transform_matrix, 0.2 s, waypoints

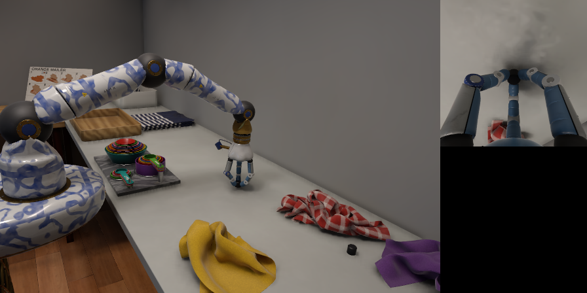R 668 -44 28, -1 0 -100, 100 -7 -1, 16, tips 0 -16 146, 14 9 146, -14 8 146. Base. Camera 67 -857 503, 51 80 -33, 85 -52 4
matrix: 0.069 0.998 -0.007 0.668 0.998 -0.069 0.002 -0.044 0.002 -0.007 -1.000 0.028; gripper: 0.016; thumb: 0.000 -0.016 0.146; index: 0.014 0.009 0.146; middle: -0.014 0.008 0.146
base: 0.000 0.000 0.000

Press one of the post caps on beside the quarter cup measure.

matrix: 0.025 1.000 -0.007 0.663 1.000 -0.025 0.002 -0.041 0.002 -0.007 -1.000 0.067; gripper: 0.001; thumb: 0.000 -0.002 0.138; index: -0.004 -0.002 0.135; middle: 0.005 -0.003 0.135
